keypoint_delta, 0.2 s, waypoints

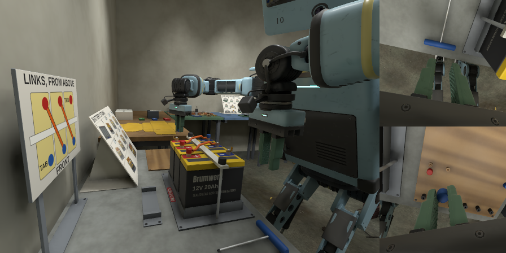R -42 178 850, 0 100 1, -70 -1 71, 16. L 187 144 380, 4 100 3, -29 -1 96, 22. Base. Camera 352, 1 19 98, 100 -5 0

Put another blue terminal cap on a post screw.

R525472464488500510511500489 L500500500500499500500499500 B500500500
